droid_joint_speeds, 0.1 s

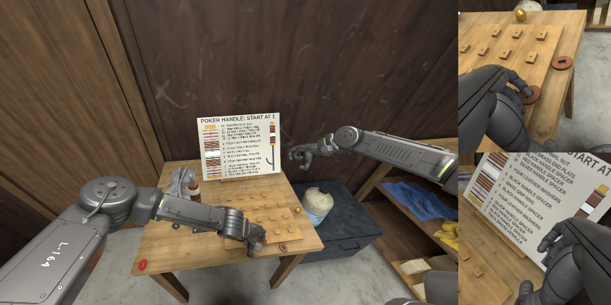R joints 108 78 -117 93 117 -44 -6, 522 -370 202, -9 33 -94, 97 26 0, 26, tips 13 13 91, 13 66 92, 5 37 62, -8 34 56, -18 33 50. L joints 80 2 -117 100 57 -38 73, 321 -160 28, -39 -7 -92, -62 76 20, 41, tips 12 -3 99, 13 -76 99, 5 -37 62, -8 -34 56, -18 -33 50. Torso joints 720. Base. Camera 137 -20 622, 77 -16 -62, -21 -98 0

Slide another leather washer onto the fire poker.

[0.03, 0.01, 0.01, 0.01, -0.02, -0.03, 0.03, 0.67, 0.000, 0.000, 0.000, 0.000, 0.000, 0.000, 0.000, 0.000, 0.000, 0.000, 0.000, 0.000, 0.000, 0.000, 0.000, 0.08, -0.14, -0.03, -0.07, 0.07, 0.03, 0.07, 0.48, 0.000, 0.000, 0.000, 0.000, 0.000, 0.000, 0.000, 0.000, 0.000, 0.000, 0.000, 0.000, 0.000, 0.000, 0.000, -0.011, 0.000, 0.000, 0.00]
